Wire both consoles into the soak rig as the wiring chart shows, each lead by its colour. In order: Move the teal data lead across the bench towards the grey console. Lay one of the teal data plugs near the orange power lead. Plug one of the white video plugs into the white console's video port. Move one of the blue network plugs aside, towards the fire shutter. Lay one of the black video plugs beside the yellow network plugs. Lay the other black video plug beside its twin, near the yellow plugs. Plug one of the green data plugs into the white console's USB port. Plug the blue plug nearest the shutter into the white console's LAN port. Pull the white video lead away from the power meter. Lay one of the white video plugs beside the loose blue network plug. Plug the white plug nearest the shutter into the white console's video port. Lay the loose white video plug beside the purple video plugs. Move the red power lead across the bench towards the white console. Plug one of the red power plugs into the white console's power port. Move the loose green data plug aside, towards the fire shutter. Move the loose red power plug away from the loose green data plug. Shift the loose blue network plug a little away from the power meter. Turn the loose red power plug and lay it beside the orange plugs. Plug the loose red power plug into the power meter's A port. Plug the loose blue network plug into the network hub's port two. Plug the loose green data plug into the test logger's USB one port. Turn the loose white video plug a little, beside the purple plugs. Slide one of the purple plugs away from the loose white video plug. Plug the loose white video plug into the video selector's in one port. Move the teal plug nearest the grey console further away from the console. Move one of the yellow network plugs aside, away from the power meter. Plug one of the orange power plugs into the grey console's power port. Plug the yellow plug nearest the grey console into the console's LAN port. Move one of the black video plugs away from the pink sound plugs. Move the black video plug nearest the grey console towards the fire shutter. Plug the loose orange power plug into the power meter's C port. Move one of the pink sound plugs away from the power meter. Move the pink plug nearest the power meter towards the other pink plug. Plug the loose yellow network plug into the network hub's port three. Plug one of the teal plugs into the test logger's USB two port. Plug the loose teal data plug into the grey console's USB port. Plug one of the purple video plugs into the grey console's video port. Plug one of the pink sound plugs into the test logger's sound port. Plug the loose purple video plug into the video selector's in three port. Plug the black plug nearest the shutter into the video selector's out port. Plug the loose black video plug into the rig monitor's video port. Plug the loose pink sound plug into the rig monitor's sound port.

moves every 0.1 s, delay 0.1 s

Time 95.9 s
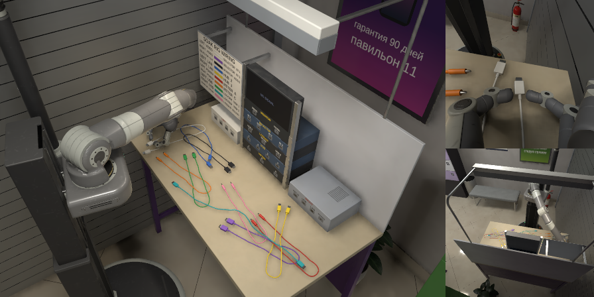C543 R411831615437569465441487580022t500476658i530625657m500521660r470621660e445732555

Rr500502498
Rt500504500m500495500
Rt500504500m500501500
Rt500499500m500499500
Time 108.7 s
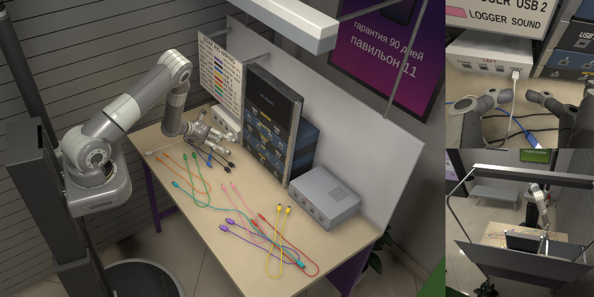C543 R492812604568559543559491419020t500477657i530624658m500521660r470624657e457681541

R495500488490487511500
R496500488490487510500
R495500490490487509500
R495500491489487509500
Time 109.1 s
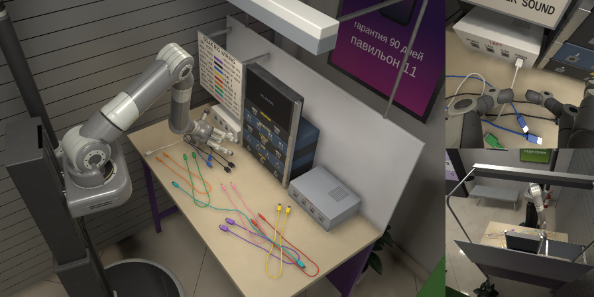C543 R489812599550574545574490434020t500477657i530624657m500521660r470624657e460670532

R496500490488488508500
R496499490488488507500
R494500490489488507500
R493500490488488507500
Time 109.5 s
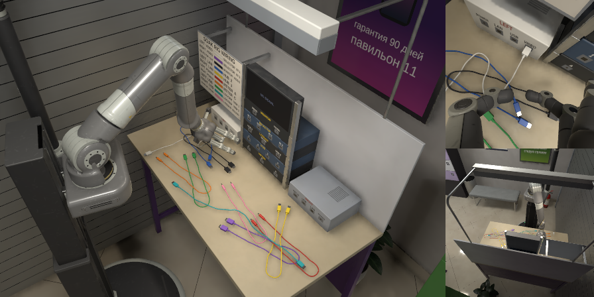C543 R486812595533586539586489451020t500477657i530624657m500521660r470624657e456663530

R494501489487488506500
R494502490487488505500
R494506490488488505500
R495514491489489504500
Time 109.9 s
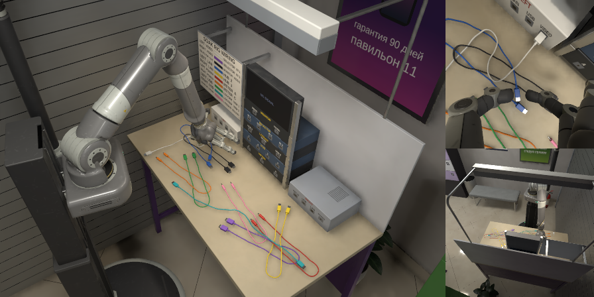C543 R483813590519594528595489470020t500477657i530624657m500521660r470624657e447659536

R496523492491492502500
R497526496495496501500
R498524498498499500500
R500514498
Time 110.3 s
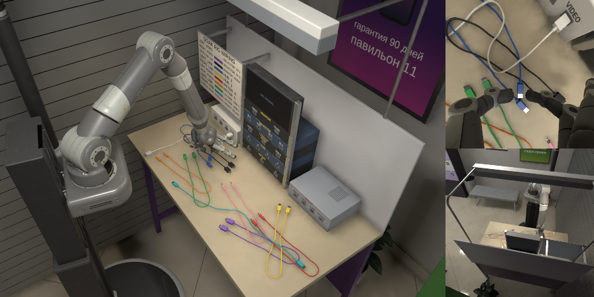C543 R481823587514597519598490481020t500477657i530624657m500521660r470624657e444665544

hold
hold
hold
R503505499500498500500
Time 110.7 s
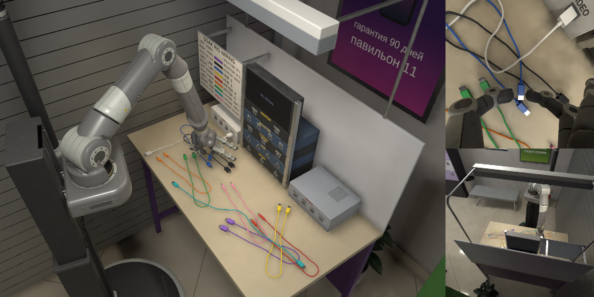C543 R481825587514597519598490481020t500477657i530624657m500521660r470624657e444668545

R506510498499497500500
R505514498
R502515500500499500500
R500512500
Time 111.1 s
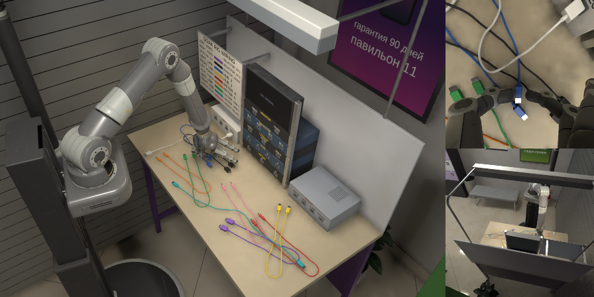C543 R483830586513597518598490483020t500477657i530624657m500521660r470624657e447671545

R500507499
hold
Rt500500501
hold
hold
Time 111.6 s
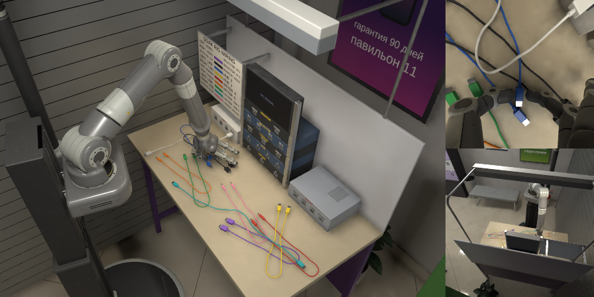C543 R483833586513597519598490484020t500477657i530624657m500521660r470624657e449674545

Rt500505501m500495500
hold
Rm500495500
R501502500t500504500m500494499
Rt500500499m500497498r500499501
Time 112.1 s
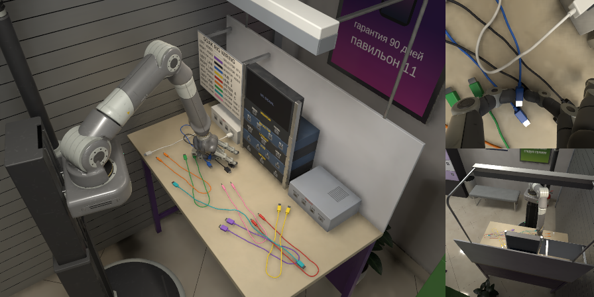C543 R483833586513597519598490484013t500481658i530624657m500517661r470624657e449674545

Rt500502499i500495504m500494497r500494505
Rt500503498i500493506m500493496r500493506
Ri500492506r500492506
Ri500492506m500494497r500492506
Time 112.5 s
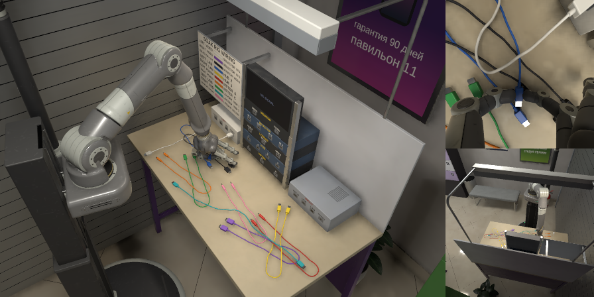C543 R483833586513597519598490484011t500481657i530620661m500515660r470622659e448674545

Ri500492506
Ri500492505r500492506
R496497499500502501500t500505498i500492505m500491496
R490488498500506501500t500507497i500492505m500489494
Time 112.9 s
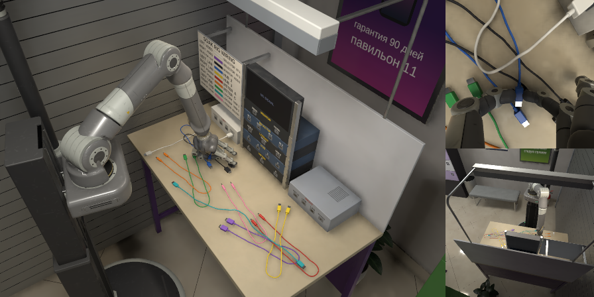C543 R483833586514597518598489484010t500481657i530611668m500515660r470620660e448674546

R481482497501510501500i500492505r500492506
R472481496501514500500i500492505m500489494r500492505
R466485498500517500500i500494503r500492505
R462489502499518500500r500492505
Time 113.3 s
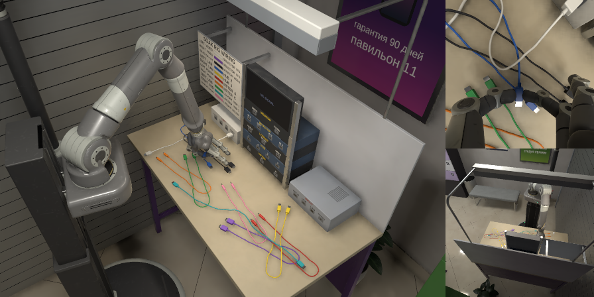C543 R475826585516597517595490470009t500482657i530601674m500514660r470611667e440667547

R460492507499518500500r500492505
R460496511500518500500i500498501r500492504
R463498514500517500500i500497501r500492504e436506522
R465500517499517500500e434511519
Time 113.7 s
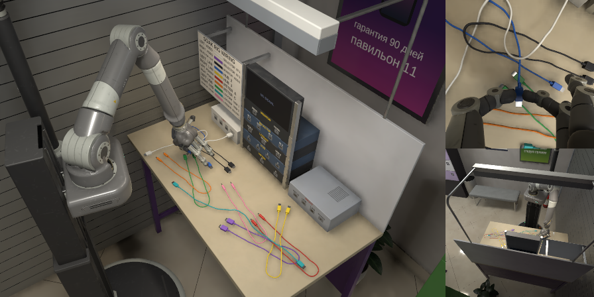C543 R458822588519597512583490444009t500482657i530597676m500514660r470601673e417663556

R467501521499517499500e434516516
R469502523499518499500
R471502525500518500500
R472504527500518500500
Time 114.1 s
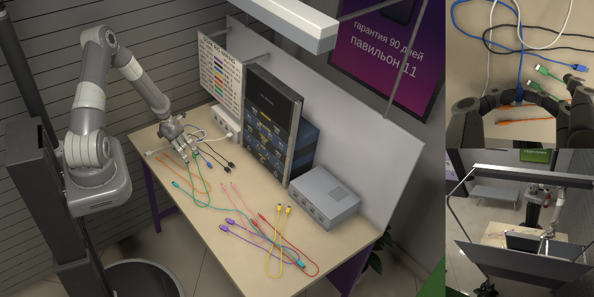C543 R444823596522597506564490424009t500482657i530594677m500514660r470596676e389670563

R474505527500518499500
R475507528500517499500
R476509529500517500500
R478511527500517500500
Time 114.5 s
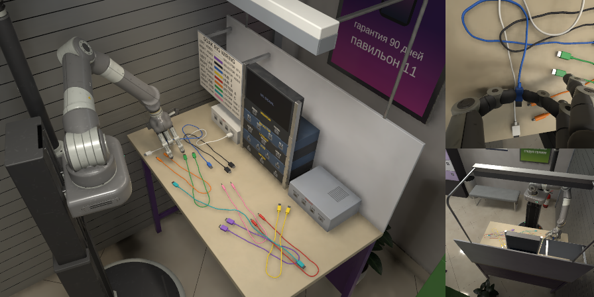C543 R432825608523597499541490409009t500482657i530594676m500514660r470596676e366684565

R480513524500515500500
R482515517500510500500
R486513510500506500500
R494507504
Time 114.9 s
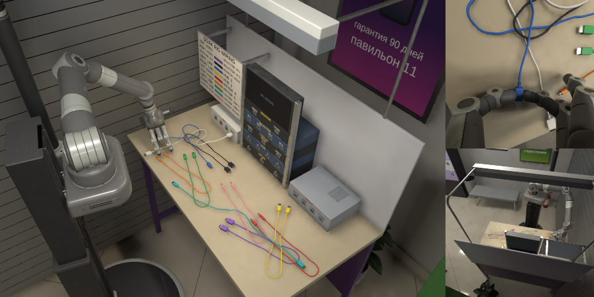C543 R423831619522597494520489403009t500482657i530594676m500514660r470596676e359699566

hold
hold
R499502499502501500500
hold
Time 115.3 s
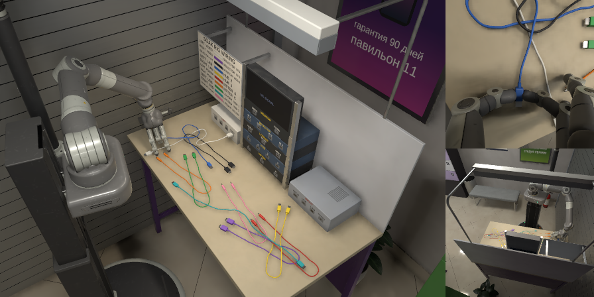C543 R421832620522597492518488402009t500482657i530594676m500514660r470600674e358702566

hold
R500500500500500500500
hold
hold
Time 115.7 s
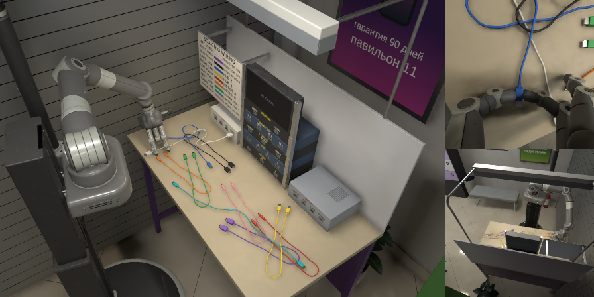C543 R421832620522597491518487402009t500482657i530594676m500514660r470599674e358702566

hold
R500500500500500500500
R500500500
hold
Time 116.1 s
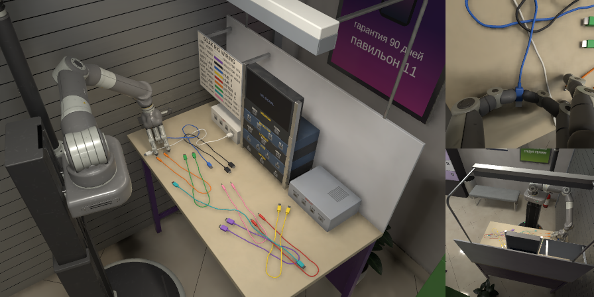C543 R421832620522597491518487402009t500482657i530594676m500514660r470598674e358702566

hold
Rt500505498m500491496
Rt500502499m500496498r500499500
Rt500499500m500501500r500501500
Rt500498500m500502500r500501500
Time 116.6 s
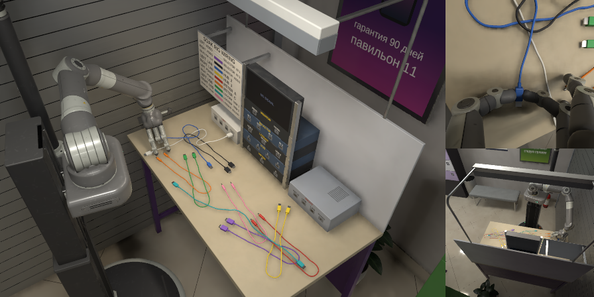C543 R421832620522597491517487402010t500481657i530594676m500515660r470598675e358702566

Rt500497500m500503500r500499500
Rt500497500r500499500
hold
Rt500499500
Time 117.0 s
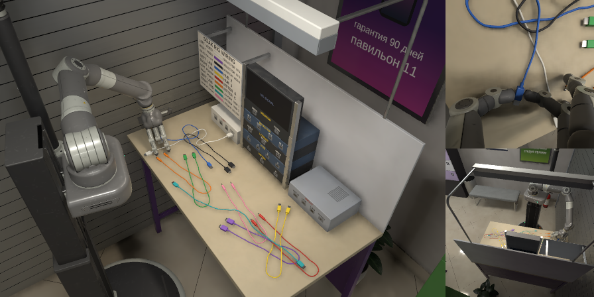C543 R421832620523597491517487402016t500479657i530594676m500518660r470599674e358702566

Rr500499501
R501501500502500500500
R501501499503500500500t500501500r500498501
R501498499
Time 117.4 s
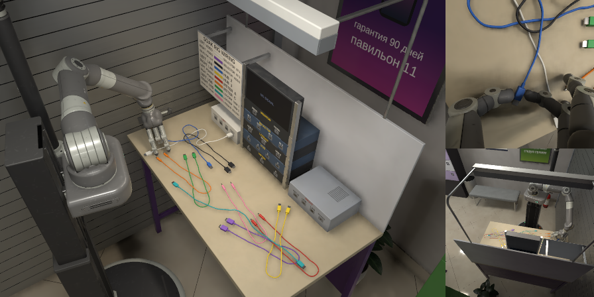C543 R421832620522597492517488402017t500478657i530594676m500518660r470600674e358702566

R500495499
R500488500r500498501
R500483500501500500500i500506497m500501500r500504498
R500487499t500499501i500516491r500514492
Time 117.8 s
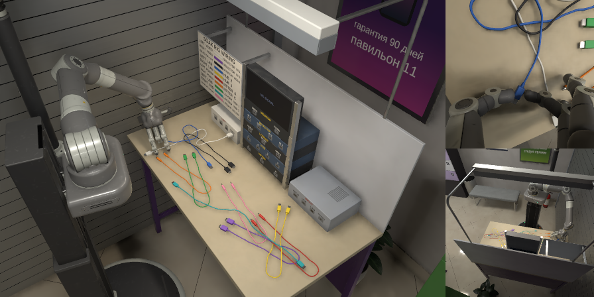C543 R421829620522597493517489402016t500479657i530594676m500518660r470598675e357699566

Ri500520489m500501500r500520488
Ri500519488m500501500r500519487
Ri500514490r500513490
R500498499t500497500i500509492m500503500
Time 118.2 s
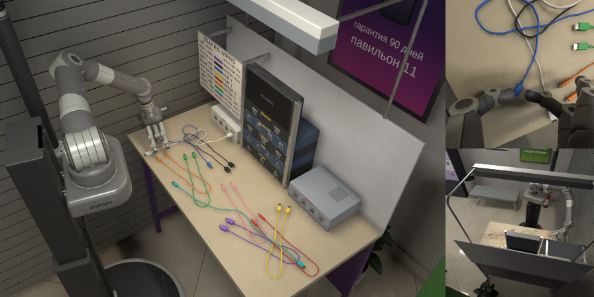C543 R421826620522597494517490402018t500478658i530614666m500519660r470616664e357696565

R501488497i500506495r500504497
R502477493500501500500t500498500
R505474481500507498500r500501499
R507478469500513496500
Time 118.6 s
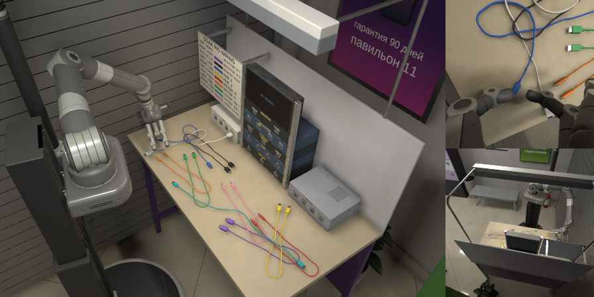C543 R422821618522597494517490402023t500476658i530624657m500522660r470625657e356692564

R509486461500516494500
R512493455499517494500r500504497
R517497454498517494500
R521499457498517494500i500500499r500503497
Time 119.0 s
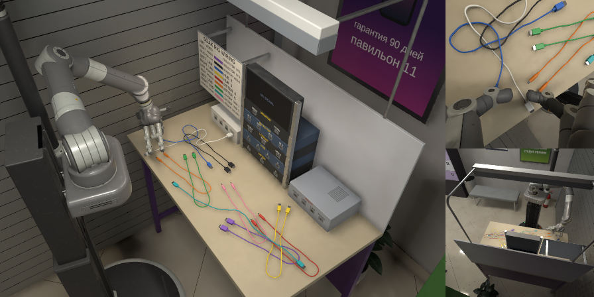C543 R426814602527595488493490401024t500475658i530624657m500522660r470622659e349686559

R525500463498517494500
R530500469497517494500i500501499
R536500476497517494500
R542500482497517495500
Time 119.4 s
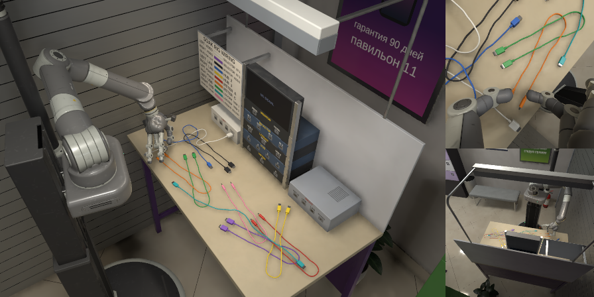C543 R437813585531592478467489406024t500475658i530624657m500522660r470625656e347690559

R547500487497516496500
R551500491497514496500
R552500494497513496500
R553500496497512496500
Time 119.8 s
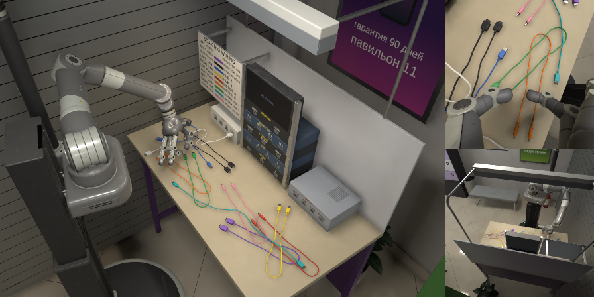C543 R457813578531589466444488418024t500475658i530625657m500522660r470625656e359700566

R553500497497510497500
R553500498498509497500
R553503499498510497500
R552507500498511497500
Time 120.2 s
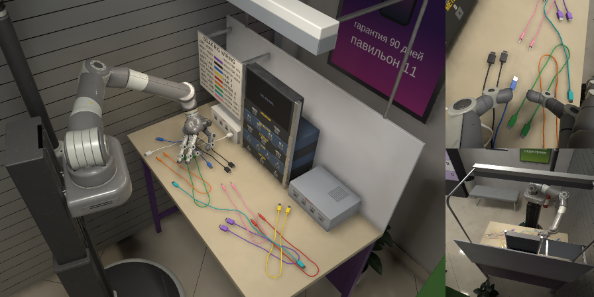C543 R480813577528586457430488429024t500475658i530625657m500522660r470625656e380709572

R548514500498509498500
R541520499499507498500
R526523499
R513523500
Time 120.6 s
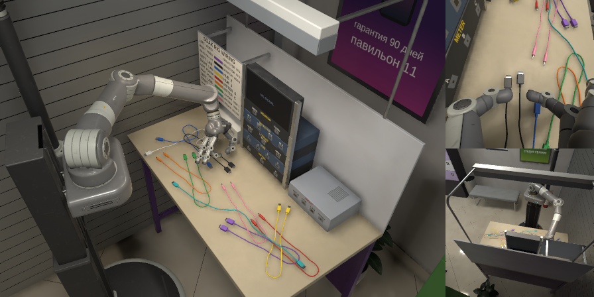C543 R501819576524583450420487441024t500475658i530625657m500522660r470625656e403721572

R504515501
hold
hold
R500500500500500500500
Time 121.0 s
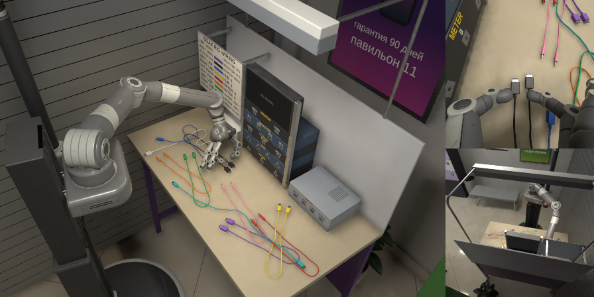C543 R505826576524583450420488441024t500475658i530625657m500522660r470625656e408726571

R500500500
hold
hold
Re502492500
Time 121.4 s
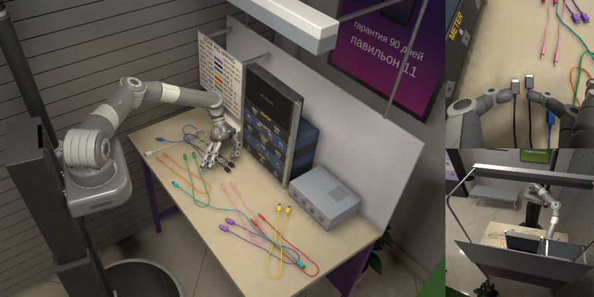C543 R505826576524583450420488441024t500475658i530625657m500522660r470625656e408726571

Re509486501
Re511481500
Re512479499
Re514482499
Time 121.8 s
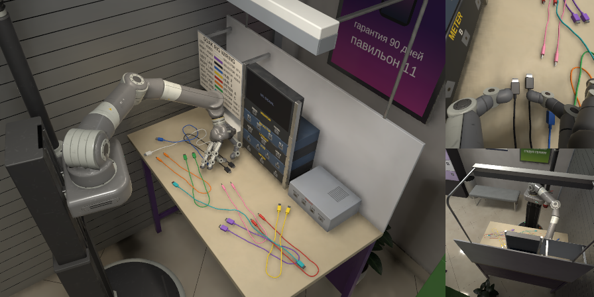C543 R505826576524583450420488441024t500475658i530625657m500522660r470625656e411721571

Re512484498
Re513483497
hold
hold
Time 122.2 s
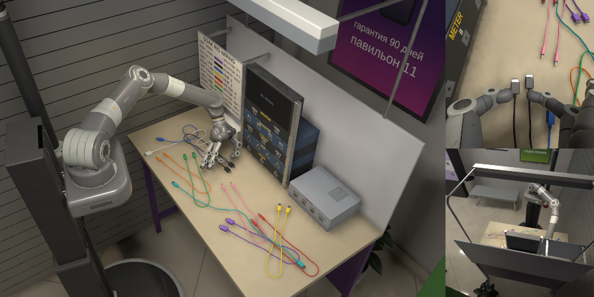C543 R505826576524583450420488441024t500475658i530625657m500522660r470625656e417713570

hold
hold
hold
R505503499500502500500e514497496
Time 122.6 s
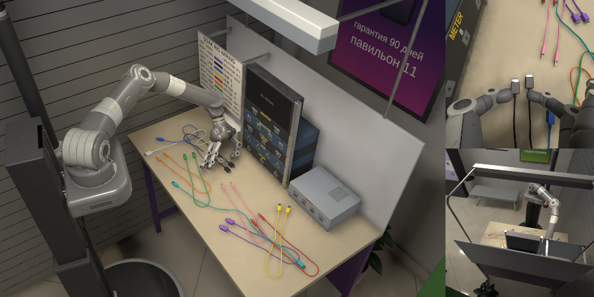C543 R505826576524583450420488441024t500475658i530625657m500522660r470625656e417713570

R509507499500503500500
R508512499
R502515499
R499512500e499513500
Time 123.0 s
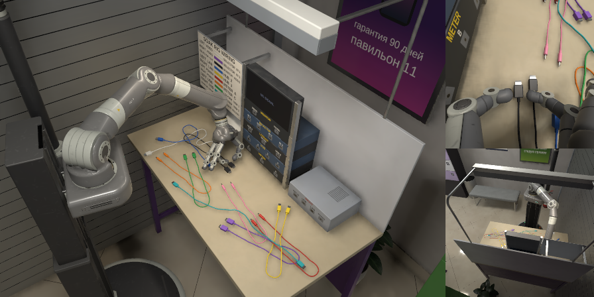C543 R508829576523583449418488444024t500475658i530625657m500522660r470625656e423715568

R500507500
R500503499
hold
hold
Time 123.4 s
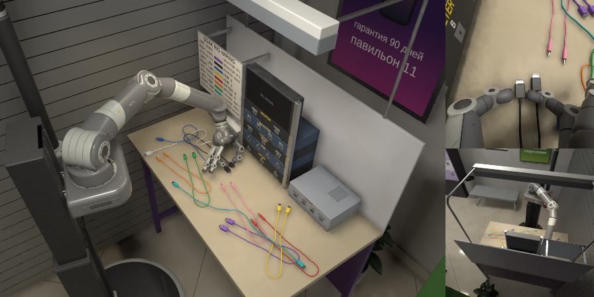C543 R508832576523583449418488443023t500476657i530625657m500522660r470625656e423718568

Rt500504501m500495500
hold
Rm500495500
Rt500503500m500494499
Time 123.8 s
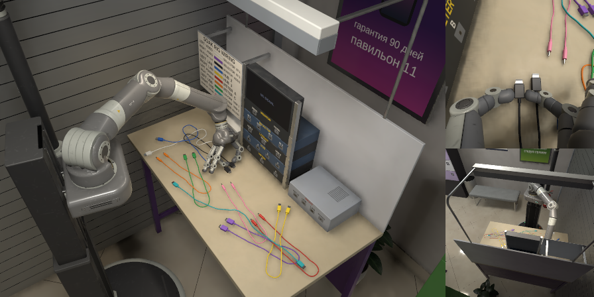C543 R508832576523583450418489443016t500479658i530625657m500519661r470625656e423718568

Rt500499500i500499501m500498499r500499501
Rt500501498i500495505m500495497r500494505
Rt500502498i500493506r500493506
Rt500503499i500493506m500494497r500492506
Ri500492506r500492506
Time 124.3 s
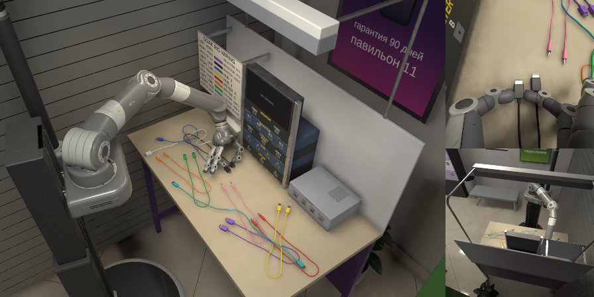C543 R507832576523583449418488443014t500479657i530620661m500517660r470620661e423718568

Ri500492506r500492506
Ri500492506m500495498r500492506
Rt500504499i500492505r500492505
Ri500492505r500492505
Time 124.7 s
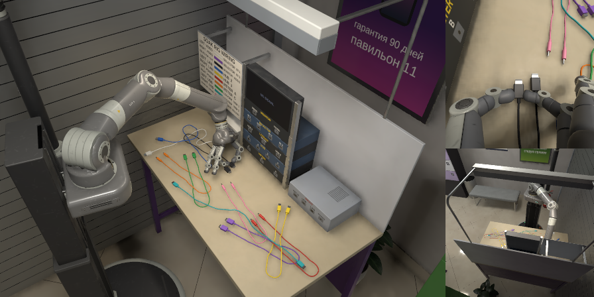C543 R507832576523583449418488443014t500479657i530611668m500516659r470615664e423718568

R503498495500499499500i500496502m500495498r500492505
R507492487500496499500t500504498i500498501r500492505e489492504
R513489477501492499500t500504498m500494498e481490506
R518490467501489499500t500505498i500499500m500493497r500495504e482493506
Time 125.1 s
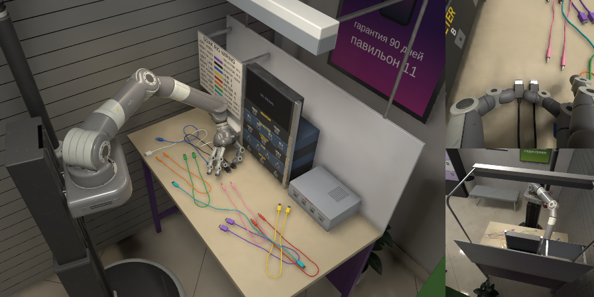C543 R509830572525583450421487440013t500480658i530604672m500516660r470608669e421717568

R524493461500488499500i500498501m500492497r500495503e490495503
R527497459500489500500i500496502m500493497r500492504
R528498460500491500500i500494503m500492496r500494503
R528499460500493499500t500506497i500494503m500491495r500494503
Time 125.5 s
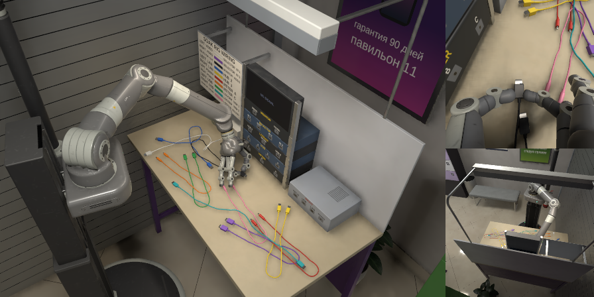C543 R520828555533583455432488427012t500480658i530601673m500516660r470601673e418713569

R528499460500494499500i500495502m500489495r500495502
R528500460500495500500t500507496m500488494r500496502
R527502461500497500500i500498501m500487493
R526503463500498500500
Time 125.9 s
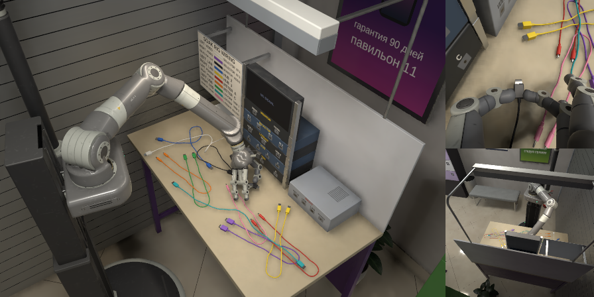C543 R533828537537583458439488422012t500480658i530595676m500516661r470596676e429709566

R522506470
R517510479
R511510487
R505507494501499499500
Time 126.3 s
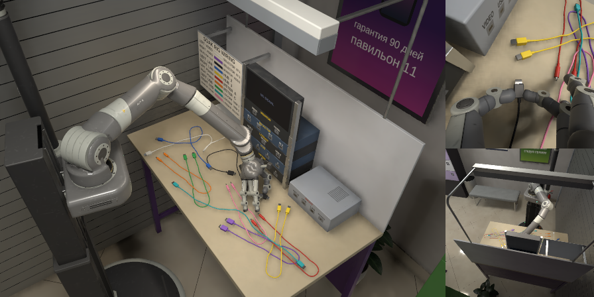C543 R542830526536583458440487421012t500480658i530595676m500516661r470600674e440709560

hold
hold
R500500500500500500500
hold
